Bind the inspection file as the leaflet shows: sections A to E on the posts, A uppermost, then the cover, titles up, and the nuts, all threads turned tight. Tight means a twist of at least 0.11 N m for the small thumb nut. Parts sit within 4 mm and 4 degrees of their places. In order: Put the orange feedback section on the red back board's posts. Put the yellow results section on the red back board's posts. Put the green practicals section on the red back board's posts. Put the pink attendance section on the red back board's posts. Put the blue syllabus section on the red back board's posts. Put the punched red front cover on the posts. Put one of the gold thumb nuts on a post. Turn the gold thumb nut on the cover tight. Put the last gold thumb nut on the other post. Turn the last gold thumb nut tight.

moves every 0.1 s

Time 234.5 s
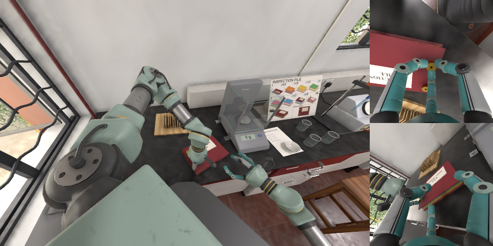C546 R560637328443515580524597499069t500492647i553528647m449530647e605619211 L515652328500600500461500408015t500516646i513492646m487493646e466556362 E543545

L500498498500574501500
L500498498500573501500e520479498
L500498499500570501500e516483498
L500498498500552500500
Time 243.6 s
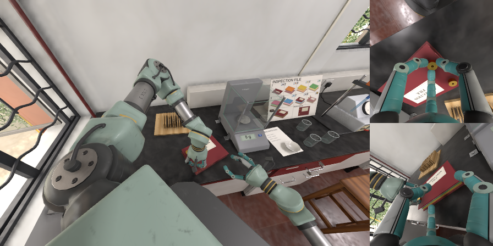C546 R560637328443515580524597499069t500492647i553528647m449530647e605619211 L515651329500600500406500465020t500520647i515492646m485491646e471549362 E543545

L499499499500443500500t500504499i505497500m495497500
L499499499500430499500t500504499
L499499499500426499500t500502500m496498501
L499499499501424499500i502499500
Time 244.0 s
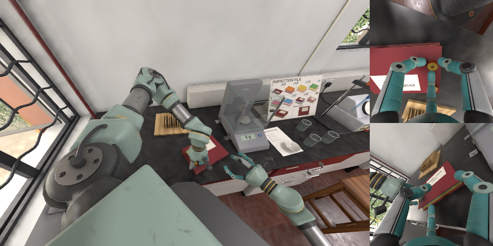C546 R560637328443515580524597499069t500492647i553528647m449530647e605619211 L515651329500600500456500410029t500524646i519489646m481489646e465556363 E543545

L499499498500424500500i501499500
L499499498500424500500
L499499498500424499500
L499499499501424499500e489519497
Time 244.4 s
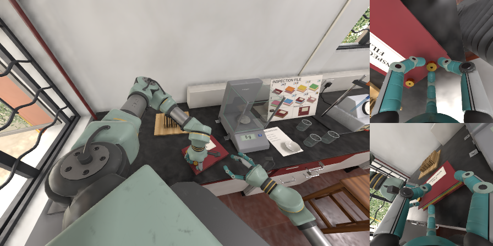C546 R560637328443515580524597499069t500492647i553528647m449530647e605619211 L515651328500600500540500408030t500524646i520489646m480489647e459565362 E543545

L499499498501424500500
L500499499501424500500
L500499498500424500500
L500499499500424499500
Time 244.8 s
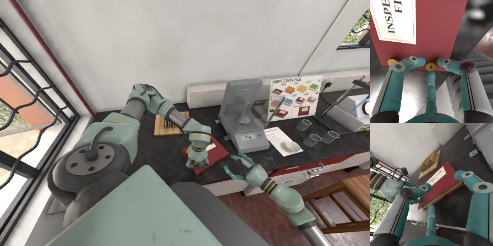C546 R560637328443515580524597499069t500492647i553528647m449530647e605619211 L515651328500600500596500471030t500524646i520489646m480489647e456571360 E543545

L500498499500424499500
L500498499501424499500
L500499499501424500500
L499499498500424500500
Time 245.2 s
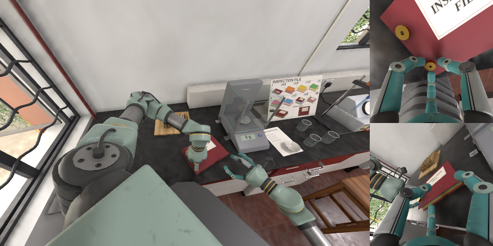C546 R560637328443515580524597499069t500492647i553528647m449530647e606619211 L515651329500600500584500554030t500524646i520489646m480489647e453579358 E543545

L500499498500424500500
L499499498500424500500
L500499499501424500500
L500499499501424500500
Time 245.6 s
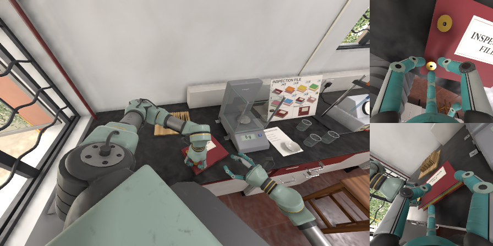C546 R560637328443515580524597499069t500492647i553528647m449530647e606619211 L515651329500600500514500599030t500524646i520489646m480489647e450586355 E543545

L500499499501424499500
L500499498500424499500
L499499498500428499500
L500499498500448500500
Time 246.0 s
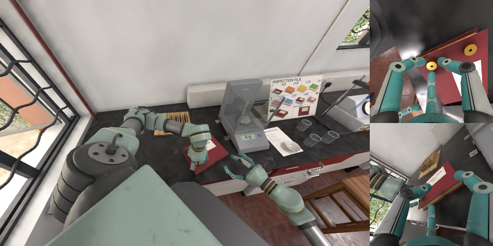C546 R560637328443515580524597499069t500492647i553528647m449530647e606619211 L515651328500600500435500576030t500524646i520489646m480489647e449594352 E543545

hold
hold
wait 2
L499498499500500500500
hold
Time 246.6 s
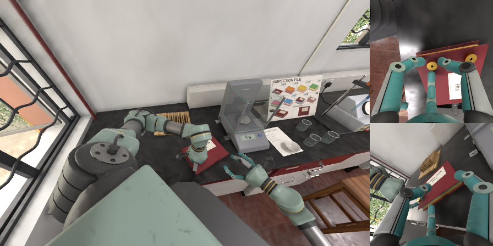C546 R560637328443515580524597499069t500492647i553528647m449530647e605619211 L515651328500600500424500565030t500524646i520489646m480489647e449596350 E543545

L499498499500501500500t500495500i497502500m505502500e501495503
L500499499500503500500e502493504
L500499499500509500500i497502500m505503500e503488507
L500499499500517500500t500495500i496502500m505503500
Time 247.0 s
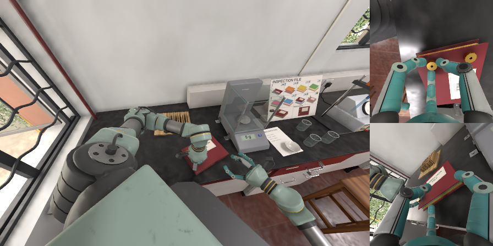C546 R560637328443515580524597499069t500492647i553528647m449530647e606619211 L515651329500600500428500569022t500519647i517490646m484491647e449594351 E543545

L500499499500532500500t500500501m505503500
L500498499500550500500t500501500i496502501m505503500
L500498498500565500500i496502500m501500499
L499499498500572500500t500494498i496503498m506502497
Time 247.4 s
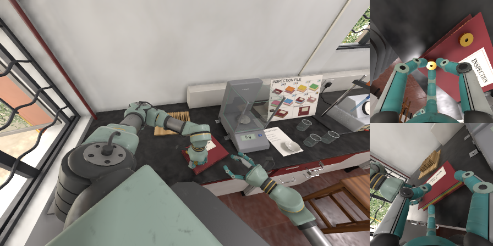C546 R560637328443515580524597499069t500492647i553528647m449530647e605619211 L515651328500600500476500597019t500520647i514491647m486493647e450589354 E543545

L499499499500575500500t500488496i489507494m513506493
L499499500500576500500t500483493i484511489m519510489
L500498500500576500500t500484492i483512488m519511488
L500498500500576500500
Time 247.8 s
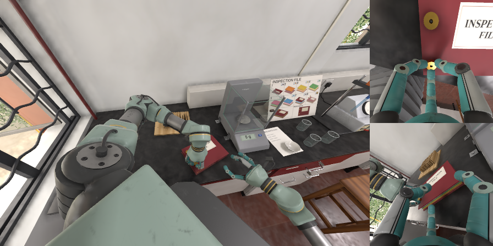C546 R560637328443515580524597499069t500492647i553528647m449530647e606619211 L515651328500600500558500582015t500516646i512490646m488492646e452582357 E543545

L500498500500576500500m518512488e510476508
L500498500500576500500
L500498500501576500500
L501498500501576500500i485514490
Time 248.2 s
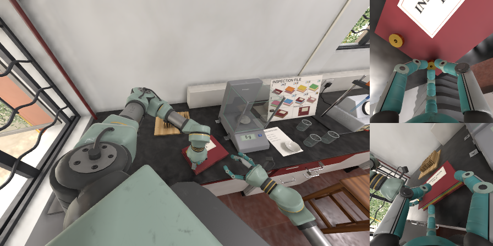C546 R560637328443515580524597499069t500492647i553528647m449530647e606619211 L514651328500600500600500509014t500516646i512489646m488493646e454575360 E543545

L501498500500576500500
L501498500500576500500
L502498500500576500500
L502498499500575500500
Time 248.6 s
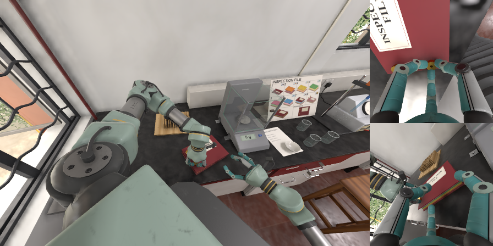C546 R560637328443515580524597499069t500492647i553528647m449530647e606619211 L514651328500600500572500431014t500516646i512490646m488493646e457568361 E543545

L502498499500574500500
L502498499500574500500
L502498499500575500500
L502498498500576500500
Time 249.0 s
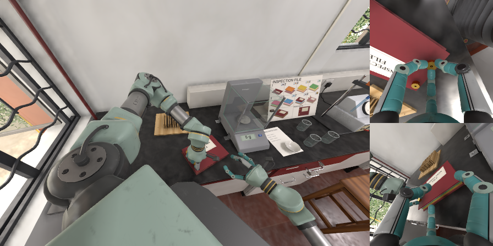C546 R560637328443515580524597499069t500492647i553528647m449530647e606619211 L514651329500600500496500400014t500516646i512490646m488493646e461561362 E543545

L502498498500576500500i486514490m519511488
L501498498500576500500
L501498498500577500500
L501498498500577500500
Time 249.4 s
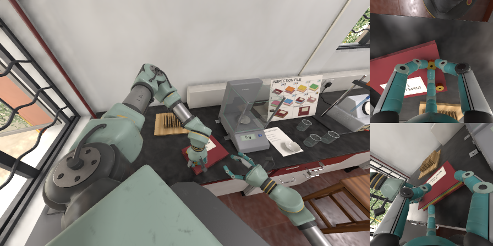C546 R560637328443515580524597499069t500492647i553528647m449530647e605619211 L515651329500600500422500438014t500517646i512490646m488493646e467553362 E543545

L500497498500566501500e523474498
L500497498501543501500
hold
L499498498500506500500t500489495i491510494m513509492
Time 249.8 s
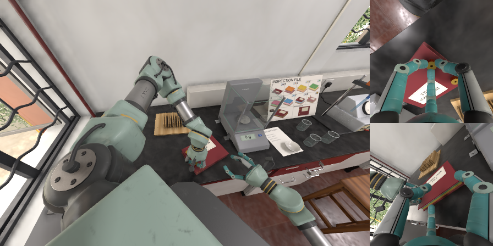C546 R559637327443515580524597499069t500492647i553528647m449530647e605619211 L514651329500600501402500482014t500517646i512491646m489493646e473547362 E543545

L499498498
Li492510494
Lt500487494i489511493m515510491
Lt500486493i487512491m517511489
Lt500484492i485513490m518512488
hold
Lt500487494i488510492m515509491
L499498498500497500500t500495498i495504498m506504497
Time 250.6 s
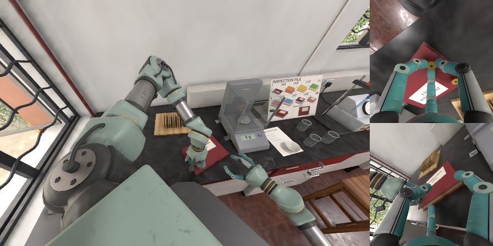C546 R559637327443515580524597499069t500492647i553528647m449530647e605619211 L515651329500600500402500482015t500517646i513491646m489493646e472547362 E543545

L499498498500494500500t500501500i501500500m499500500e495505501
L499498498500487500500t500502500i502499500m498499500
L499498498500478500500t500503500i503499500m498499500
L499498498501461500500t500504500i504498500m497499500
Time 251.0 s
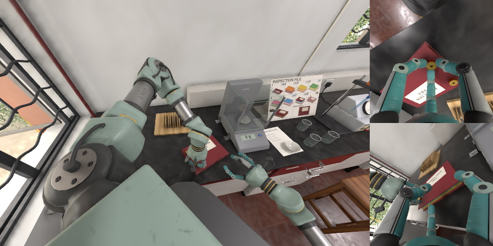C546 R559636328443515580524597499069t500492647i553528647m449530647e606619211 L515650328500600500404500470020t500519647i515489647m486491647e470549362 E543545

L499499498501444500500t500505500i505498500m493497499
L499499499501431499500t500503500i504499500m493497499
L499499499500426499500i503500500m495498500
L499499499500424499500m498499500
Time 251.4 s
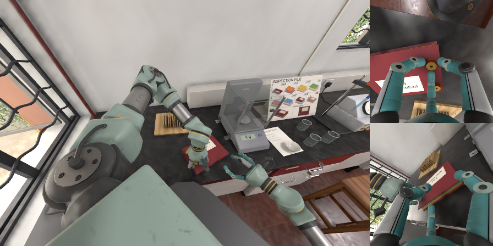C546 R560636328443515580524597499069t500492647i553528647m449530647e606619211 L514650328500600500445500416030t500523647i519488647m480488646e465556363 E543545

L499499498500424499500
L499499498500424499500
L500499498500424499500
L500499499500424500500
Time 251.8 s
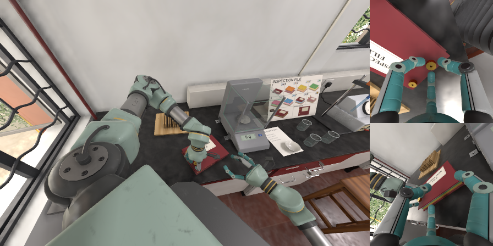C546 R560636328443515580524597499069t500492647i553528647m449530647e606619211 L514650328500600500528500404031t500523647i520488647m479488646e459564362 E543545

L500499499500424500500
L499499499501423500500
L499499498501424500500e492520495
L500499498501424500500
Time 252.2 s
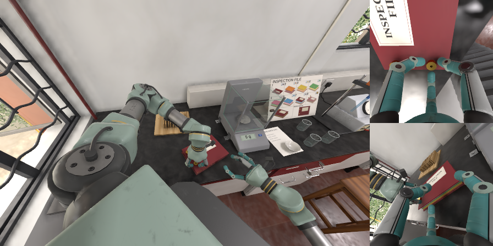C546 R560636328443515580524597499069t500492647i553528647m449530647e606619211 L514651328500600500591500459031t500523647i520488647m479488646e456572360 E543545

L500499499500424499500
L500499499500423499500
L499499499501423499500
L500499499501424500500
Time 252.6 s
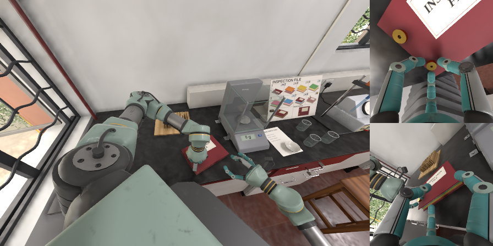C546 R560637328442515580524597499069t500492647i553528647m449530647e605619211 L514651328500600500590500543031t500523647i520488647m479488646e452579358 E543545

L500499498500424500500
L500499498500424500500
L500499498500424500500
L500499499501424500500e496520492
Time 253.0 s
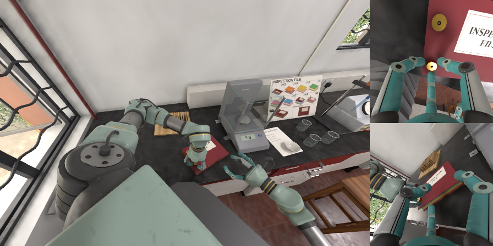C546 R560637328443515580524597499069t500492647i553528647m449530647e605619211 L514651328500600500526500597031t500523647i520488647m479488646e450587355 E543545

L500499499501424500500
L499499499501424500500
L499499498500426499500
L500499498500445499500
